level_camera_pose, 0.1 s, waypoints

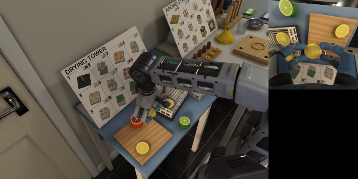R 2 640 459, 3 100 5, -62 6 -79, 34, tips 19 -26 130, 18 24 130, -18 26 130, -18 -26 131. Camera 1538, -7 73 68, 100 9 0
R501660365503600505438506421034t500500500i500500500m500500500r500500500

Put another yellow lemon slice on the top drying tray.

R506652382504600508437509423020t500502499i500497499m500496499r500506497
